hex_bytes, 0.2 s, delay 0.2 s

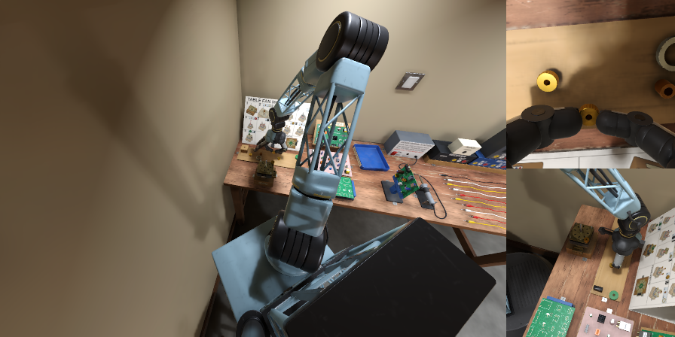R 131 791 735, 0 100 0, -94 0 33, 11, tips 0 -20 158, 30 114 166, 0 15 160, -30 114 166. Base. Camera 835, 0 80 60, 100 0 0

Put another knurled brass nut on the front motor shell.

9C98236AF7FC7F194BFFF8008008008007D581D8008008008007D481E800800800
